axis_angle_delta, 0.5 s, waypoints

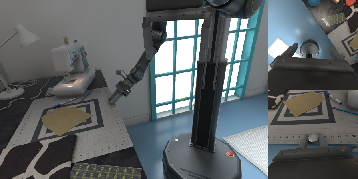R 313 -472 765, 60 -52 -61, -66 -75 0, 37. L 598 -42 1106, 0 0 -100, 0 -100 0, 110. Camera 969 60 1193, -79 -46 -41, -47 88 -7

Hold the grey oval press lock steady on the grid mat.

right position: -0.1 0.0 2.8; rotation: 0.68 0.68 -0.27 0.3; gripper: 0.0
left position: 0.0 -0.1 0.0; rotation: -0.61 -0.79 -0.10 0.1
